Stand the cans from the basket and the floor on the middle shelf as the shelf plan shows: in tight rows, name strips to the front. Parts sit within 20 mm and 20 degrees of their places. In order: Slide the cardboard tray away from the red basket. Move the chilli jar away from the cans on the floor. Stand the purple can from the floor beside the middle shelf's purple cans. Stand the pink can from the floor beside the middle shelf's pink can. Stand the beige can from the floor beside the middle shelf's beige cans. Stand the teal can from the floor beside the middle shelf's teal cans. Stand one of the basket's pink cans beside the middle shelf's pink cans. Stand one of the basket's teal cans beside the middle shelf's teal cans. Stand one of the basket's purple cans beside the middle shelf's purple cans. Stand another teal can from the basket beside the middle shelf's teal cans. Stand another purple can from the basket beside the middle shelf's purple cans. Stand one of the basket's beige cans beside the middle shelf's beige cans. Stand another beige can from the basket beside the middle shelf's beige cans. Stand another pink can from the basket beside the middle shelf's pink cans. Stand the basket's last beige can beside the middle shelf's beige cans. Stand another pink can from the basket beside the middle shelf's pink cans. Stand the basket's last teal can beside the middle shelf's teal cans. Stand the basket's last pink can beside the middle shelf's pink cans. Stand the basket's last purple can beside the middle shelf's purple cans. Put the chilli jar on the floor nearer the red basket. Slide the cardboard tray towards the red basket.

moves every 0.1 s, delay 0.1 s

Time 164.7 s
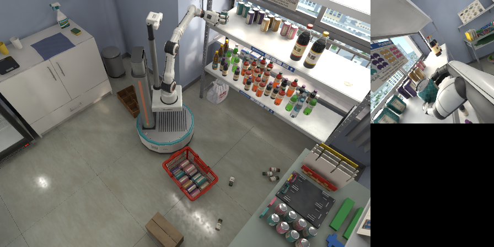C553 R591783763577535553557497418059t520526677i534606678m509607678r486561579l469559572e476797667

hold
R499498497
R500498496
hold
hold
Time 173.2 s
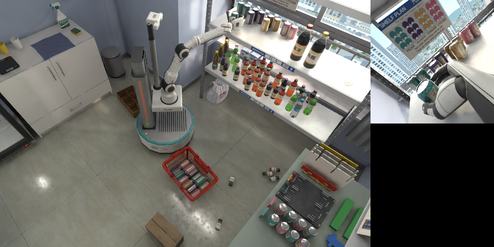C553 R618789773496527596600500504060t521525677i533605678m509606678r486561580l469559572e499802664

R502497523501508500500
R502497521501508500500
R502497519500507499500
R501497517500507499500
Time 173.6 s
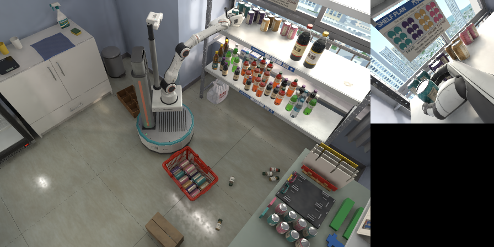C553 R621788784507527596600500493060t521525677i533605678m509606678r486561580l469559572e500804669

R501498516501506500500
R501498516501506500500
R501498515500506499500
R501497515500506499500
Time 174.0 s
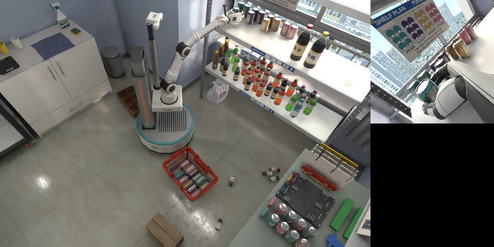C553 R622788791516526595599500484060t521525677i533605678m509606678r486561580l469559572e501806674

R501497515500505500500
R501498516500505500500
R501498517501506500500
R502498518501507499500
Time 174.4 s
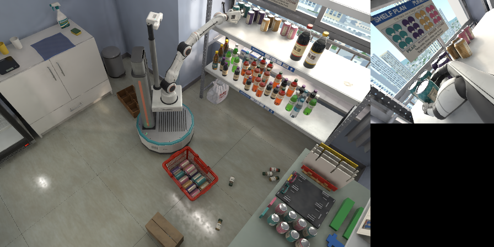C553 R624788798523527593597500476060t521525677i533605678m509606678r486561580l469559572e504810681

R502498517501507499500
R501500516500506499500
R501502511
R500504507501502500500t505532493m499483495
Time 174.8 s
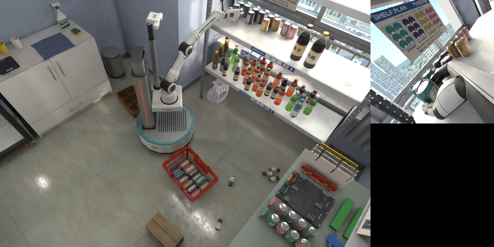C553 R625789806532527591595499467060t521525677i533605678m509606678r486561580l469559572e506816689

R500505503
R499505502
hold
hold
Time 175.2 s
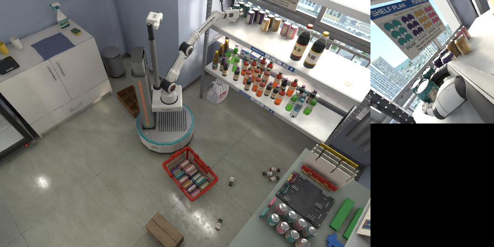C553 R626792808533526591594499466060t522525677i533605678m508606678r486561580l469559572e506816690

hold
R499500498
R499501498
R499498499
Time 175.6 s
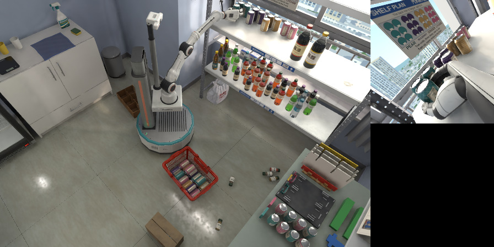C553 R626792808533526591594499466060t522525677i533605678m509606678r486561580l469559572e506816689

R499498499
R499498498t502533493
hold
hold
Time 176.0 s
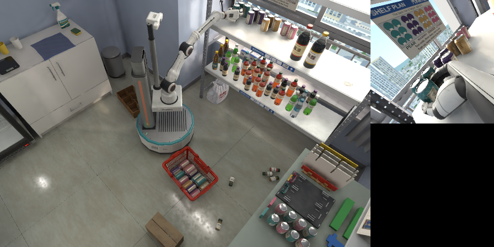C553 R626792808533526591594499466060t522525677i533605678m509606678r486561580l469559572e506816690

hold
R499497498t502528494i499486497m500486496
Rt501512498i500494499m500494498
R499498499t501500500i500501500m500501500
Rt501499500
Rt501499500i500502500m500502500
R498497497t500498500i500502500m500502500
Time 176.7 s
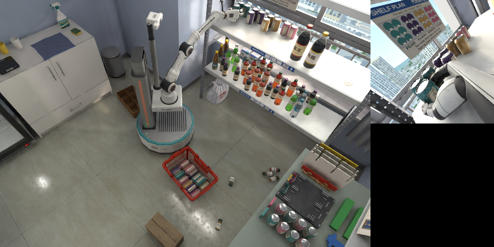C553 R626791808533526591594499466064t522522677i533607678m509608678r486561580l469559572e507816690

R496498492t500496500i500505500m500504500r500500501l500500501
R495499486t500495500i500507500m500506500r500500504l500499502
R493498479t500497500i500505500r500497508l501497507
R490497473r500498505l501498505
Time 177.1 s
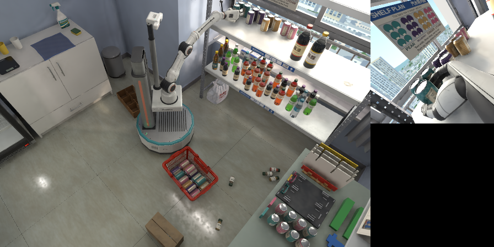C553 R625791804533526591594499466074t522518677i533613678m509613678r486561582l469559574e502811684

R487493465t500501500r500497508l501498507
R484489459r500498506l501499506
R483485455r500498505l501499506
R482484452r500500503l500500503
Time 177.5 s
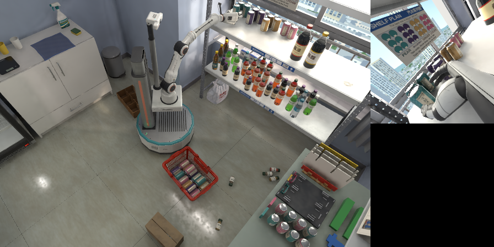C553 R619788788533525591594499466075t522519677i533614678m509614678r486557592l470556583e491801670

R480483454r500500502l500500501
R477483456
R471482458
R466483461
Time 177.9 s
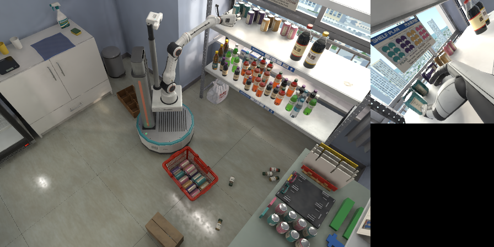C553 R610781768533525591594499466074t522519677i533614678m509615678r486557594l469556584e477796656

R463485463
R463489464
R465492465
R468495468
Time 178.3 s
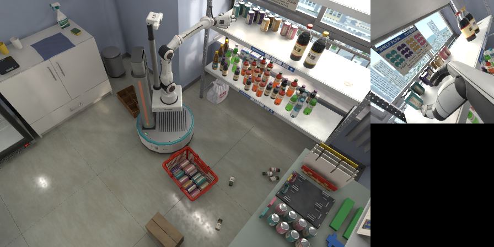C553 R594776752534525591594499466074t522519677i533614678m509615678r486557594l469556584e460795643

R475497476
R484497485
R493499493
R498499498
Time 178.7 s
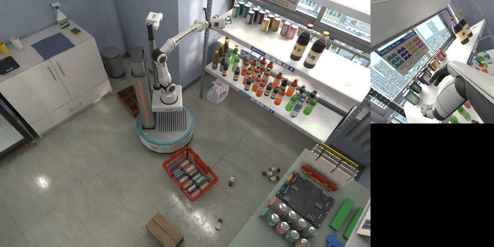C553 R585774743533525591594499466074t522519677i533614678m509615678r486557594l469556584e452796637

hold
hold
hold
hold
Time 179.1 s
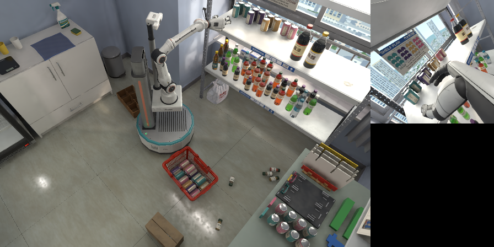C553 R585775743533526591594499466074t522519677i533614678m509615678r486557594l469556584e453796638

R500500500
hold
R500500500
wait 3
B501501499
B503502494
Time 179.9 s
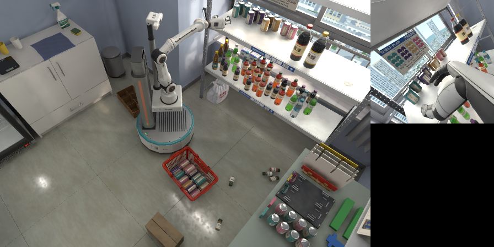C553 R585775743533526591594499466074t522519677i533614678m509615678r486557594l469556584e453796638

B506505488
B510508481
B513510475
B516512469
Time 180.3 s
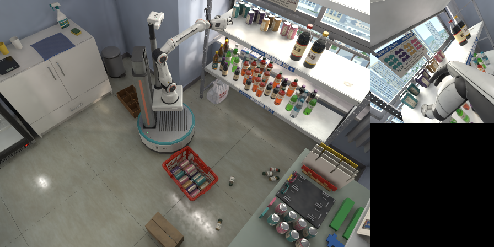C553 R592775740537526589592499462074t522519677i533614678m509615678r486557594l469556584e456796641

B519515462
B522517457
B526519451
B528521446
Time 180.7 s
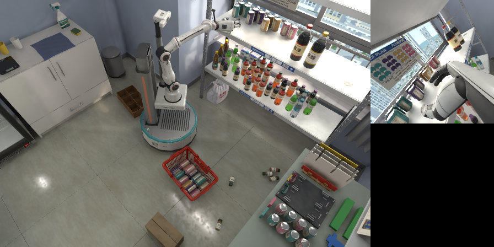C553 R611775729548526584587499451074t522519677i533614678m509615678r486557594l469556584e465796648

B530522442
B533524436
B536525433
B538527428
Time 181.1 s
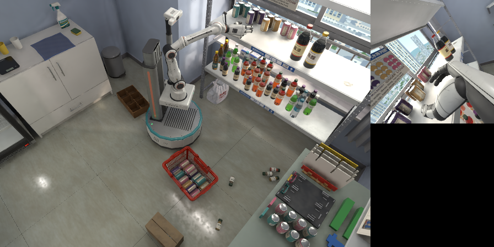C553 R637775708562526574577499436074t522519677i533614678m509615678r486557594l469556584e479796655

B540528425
B541529422
B543530420
B543531418
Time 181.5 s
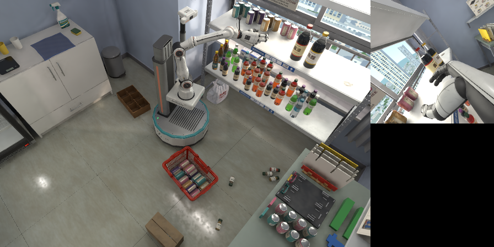C553 R664775676578526558560499420074t522519677i533614678m509615678r486557594l469556584e499796661

B544531417
B545531415
B544530417
B544531416
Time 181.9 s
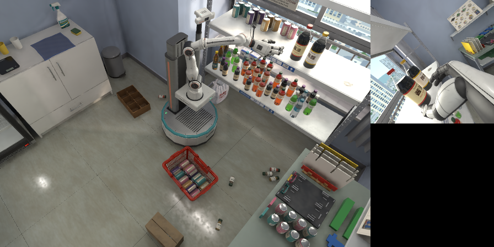C553 R685775634590526536538499407074t522519677i533614678m509615678r486557594l469556584e520796661

B545531416
B544531418
B542529421
B542529421
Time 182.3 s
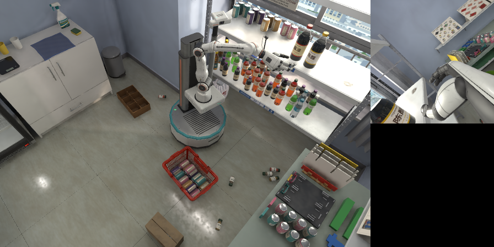C553 R693775589596526512513499401074t522519677i533614678m509615678r486557594l469556584e542796656

B539528426
B538527428
B536526431
B534525435
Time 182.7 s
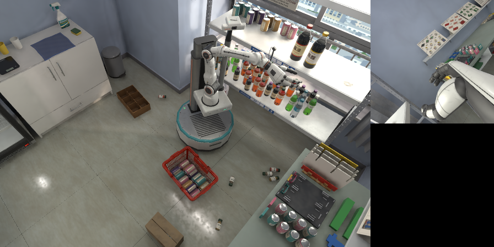C553 R691775547596526490490499400074t522519677i533614678m509615678r486557594l469556584e558796648

B531523440
B529521445
B526519450
B523517455
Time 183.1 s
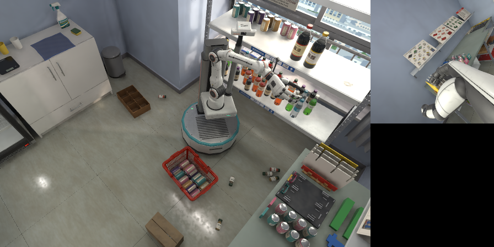C553 R683775516593526474473499404074t522519677i533614678m509615678r486557594l469556584e570796639

B520515461
B517513467
B514511473
B510508480
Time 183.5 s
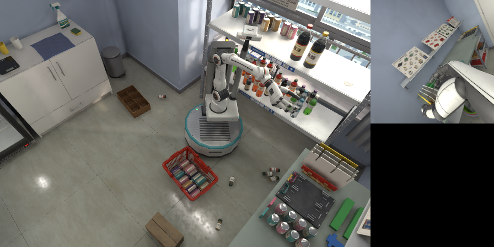C553 R675775496589526463462499407074t522519677i533614678m509615678r486557594l469556584e576796632

B507505486
B503503493
hold
hold
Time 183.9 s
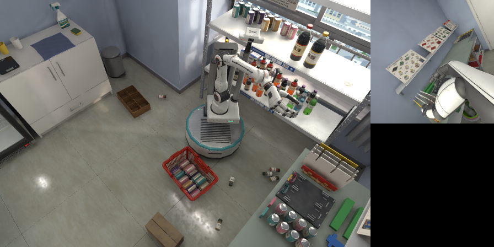C553 R672775491588526460459499409074t522519677i533614678m509615678r486557594l469556584e577796631

hold
hold
R497506493502501501500t499497500i500503500m500503500
R495515485503503501500t499495500i500505500m500505500
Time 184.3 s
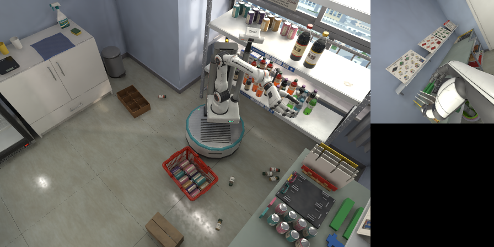C553 R672776490587527460458500409075t522518677i533615678m509615678r486557594l469556584e578796630

R493525477505504502500
R490531471507505502500t500497500
R486535468508506502500
R484538468509507503500
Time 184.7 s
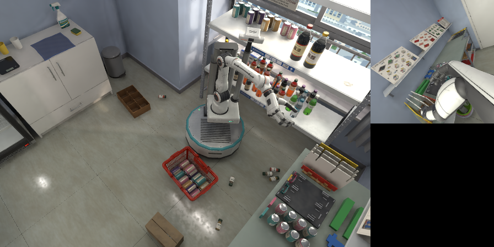C553 R668789478584534457452508413084t521514677i533619678m509619678r486557594l469556584e582795624

R482538470509507503500
R481538472508507503500
R479539472508508503500
R478539474509508503500
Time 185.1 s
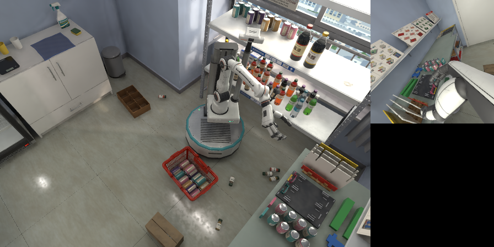C553 R659808464577543454443517420084t521514677i533619678m509619678r486557594l469556584e586794616

R477539476509507503500
R475540477509508503500
R475539480508508502500
R474539481508508502500
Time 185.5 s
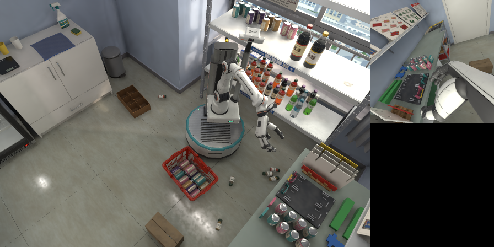C553 R649826454571552452434525429084t521514677i533619678m509619678r486557594l469556584e589795608

R472541482509508503500
R471540484509508503500
R471539486508508502500
R470539487508508502500
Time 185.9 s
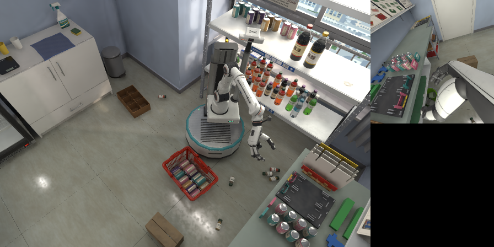C553 R636845446564560452426532441084t521514677i533619678m509619678r486557594l469556584e591796599

R469539489508508502500
R468540491509508502500
R468539493509508503500
R468539494508509503500
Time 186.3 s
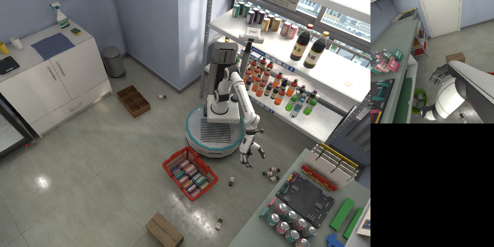C553 R622863442556569454419536455084t521514677i533619678m509619678r486557594l469556584e591799591

R467539496508509502500
R467539498508508502500
R466538500509508502500
R466538501509509502500
